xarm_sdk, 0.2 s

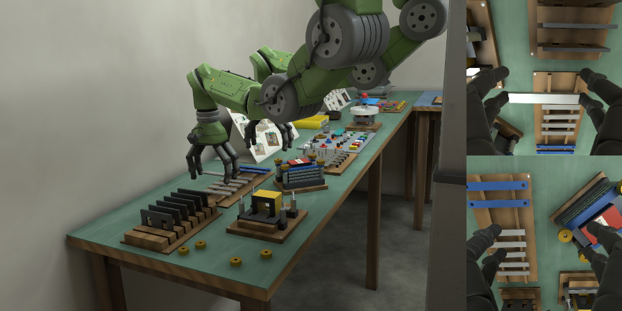R 433 -218 129, 0 0 -100, -100 -1 0, 106, tips 18 -61 146, 18 61 147, -18 61 147, -18 -61 147. L 482 30 105, 1 -1 -100, 100 0 1, 88, tips 18 52 147, 18 -52 147, -18 -54 146, -18 54 146. Base. Camera -119 898 464, 50 -82 -28, -86 -50 -7
right.set_servo_cartesian([432.8, -217.6, 129.5, 179.9, 0.1, -89.6])
right.set_gripper_position(713)
right.move_thumb(18.4, -60.9, 146.3)
right.move_index(18.4, 60.9, 146.6)
right.move_middle(-18.4, 60.8, 146.7)
right.move_ring(-18.4, -61.3, 146.8)
left.set_servo_cartesian([481.6, 29.9, 105.4, 179.7, 0.5, 90.0])
left.set_gripper_position(592)
left.move_thumb(18.4, 51.9, 146.9)
left.move_index(18.4, -51.9, 146.7)
left.move_middle(-18.4, -54.4, 146.2)
left.move_ring(-18.4, 54.3, 146.2)
base.move(0.0, 0.0, 0.0)

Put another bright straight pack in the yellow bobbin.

right.set_servo_cartesian([432.6, -217.1, 129.8, 180.0, 0.0, -89.6])
right.set_gripper_position(712)
right.move_thumb(18.4, -60.8, 146.4)
right.move_index(18.4, 61.5, 146.5)
right.move_middle(-18.4, 61.2, 146.0)
right.move_ring(-18.4, -61.7, 146.7)
left.set_servo_cartesian([436.3, 54.7, 105.0, 180.2, 0.4, 90.0])
left.set_gripper_position(618)
left.move_thumb(18.4, 53.9, 146.9)
left.move_index(18.4, -53.9, 146.7)
left.move_middle(-18.4, -50.4, 147.1)
left.move_ring(-18.4, 50.4, 147.2)
base.move(-0.2, 0.0, 0.0)
